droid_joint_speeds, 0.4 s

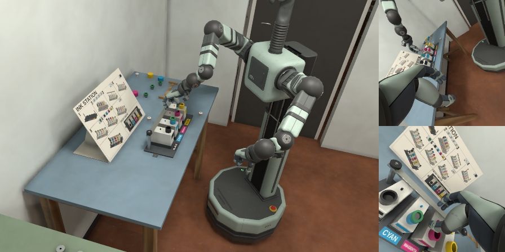R joints 125 -9 42 89 66 -10 43, 546 -84 982, 0 -1 -100, 71 -70 1, 38, tips 13 15 104, 20 64 105, 5 65 105, -8 34 54. L joints 137 44 -16 73 -35 -73 -98, 454 430 1011, 0 0 -100, 0 100 0, 39, tips 13 -14 105, 20 -65 105, 5 -65 105, -8 -34 56. Torso joints 758. Base. Camera 1070 1144 1864, -37 -72 -59, -91 41 7

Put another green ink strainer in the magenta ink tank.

[0.26, 0.61, -0.21, 0.60, -0.16, 0.30, -0.13, 0.48, 0.000, 0.000, 0.000, 0.000, 0.000, 0.000, 0.000, 0.000, 0.000, 0.000, 0.000, 0.000, -0.01, 0.01, 0.01, -0.02, 0.00, -0.01, 0.00, 0.53, 0.000, 0.000, 0.000, 0.000, 0.000, 0.000, 0.000, 0.000, 0.000, 0.000, 0.000, 0.000, 0.000, 0.000, 0.000, 0.000]
